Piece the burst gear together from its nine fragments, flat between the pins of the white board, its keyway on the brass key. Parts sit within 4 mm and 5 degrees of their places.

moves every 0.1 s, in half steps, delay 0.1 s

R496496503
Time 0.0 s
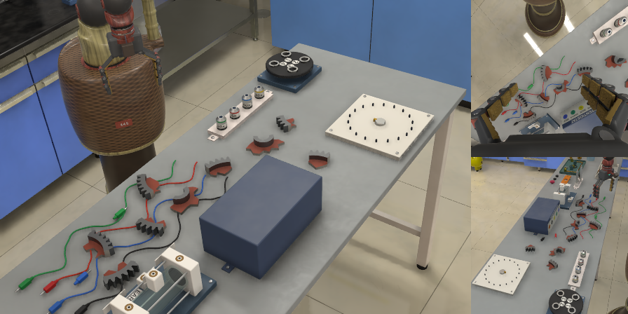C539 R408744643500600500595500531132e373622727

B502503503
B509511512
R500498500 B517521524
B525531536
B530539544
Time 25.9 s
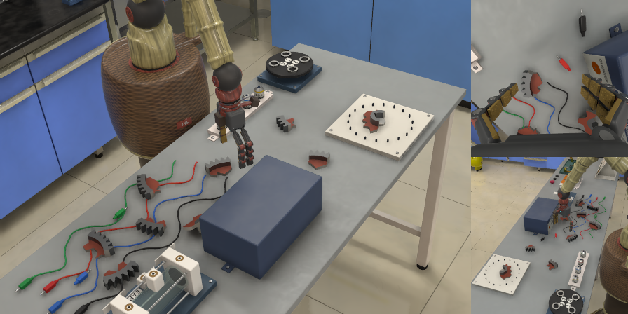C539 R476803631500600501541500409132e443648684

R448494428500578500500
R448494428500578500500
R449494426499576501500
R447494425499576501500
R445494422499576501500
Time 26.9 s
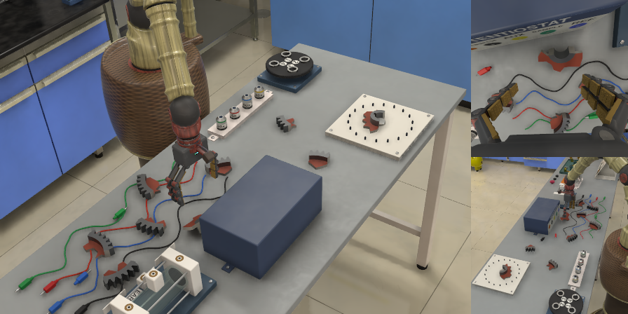C539 R448803591501600501428501431132e428658663

R485504481
hold
hold
R502494504499500501500
hold
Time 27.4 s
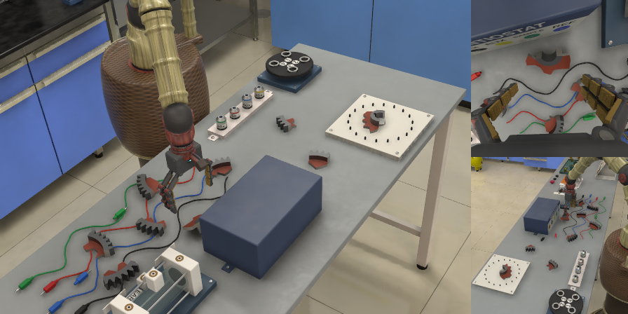C539 R445804587500600500427501432132e426661660

hold
hold
hold
R502496504
R503496506
hold
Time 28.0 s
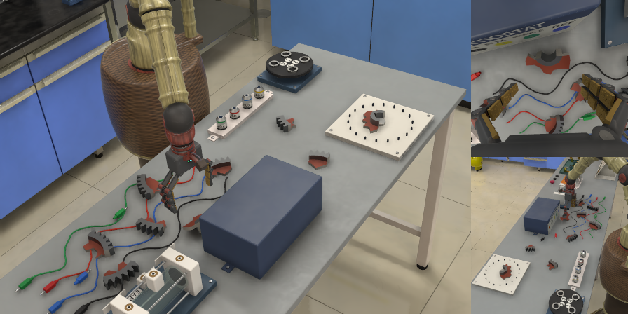C539 R445804586500600500427500432132e426661660

hold
hold
R513508490504500507500
R526520478510500515500
R535532470516500521500
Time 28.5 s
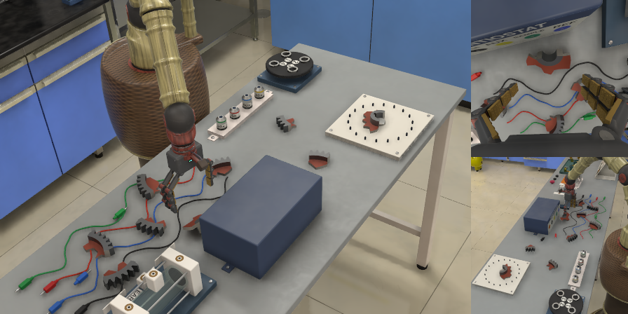C539 R446804586499600501426500432132e427662659

R536538468519500524500
R525546477516498521500
R514550488510498515500
R499544501504500507500
R493534507
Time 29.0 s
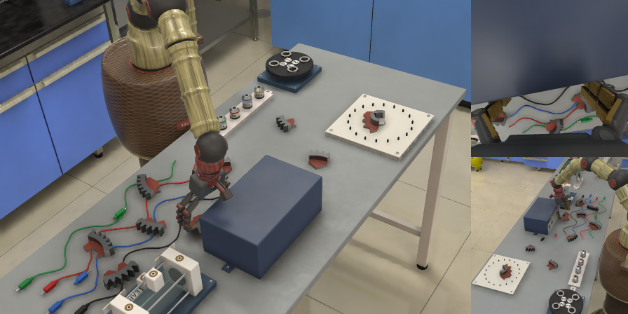C539 R454816579481597515427497431132e438683647

R493520507
hold
hold
R500498503500500500482
R500498503
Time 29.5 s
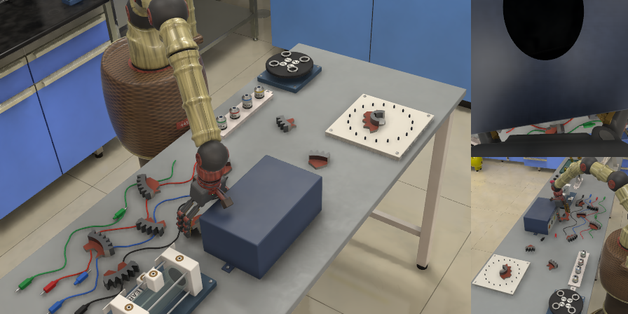C539 R453821580481597516427497432132e439687646

hold
hold
hold
hold
hold
hold
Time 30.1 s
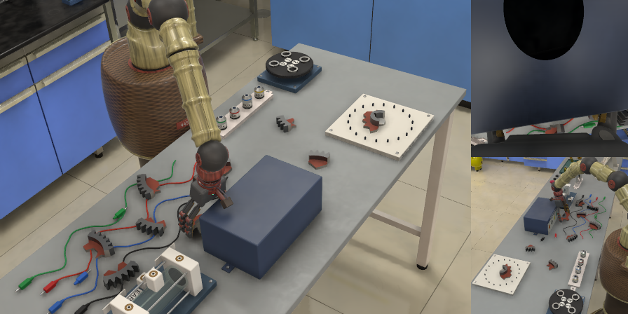C539 R453821579481597516427497432116e439687646

hold
R500498503500500503497
hold
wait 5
R497484506
R496468507
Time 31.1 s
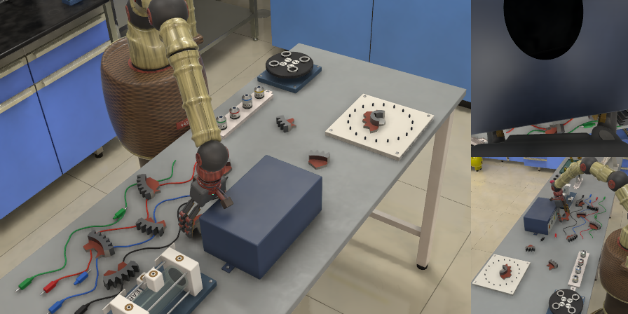C539 R453821579481597516427496432116e439687646

R494450506499498501500
R495438511499494499500
R501432528494484494500
R507432545493474490500
R514448558490468487500
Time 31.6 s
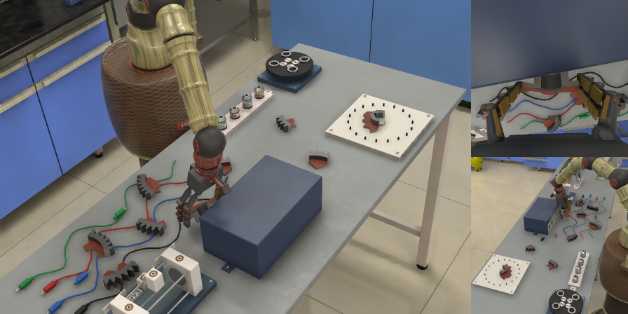C539 R452810582481597513431496428115e437676651

R521464559491466486500
R524482559493466485500
R524488556491466483500
R521492556493468482500
R522490558492468479500
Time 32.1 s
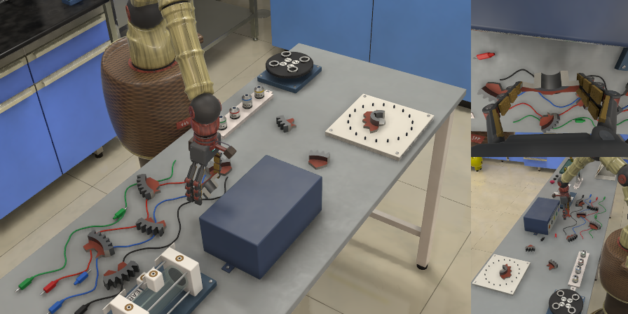C539 R457803596492600500455496411115e435659666

R522492558494470477500
R522492558495470479500
R521492556497470477500
R522492555498470476500
R521492553500470477500
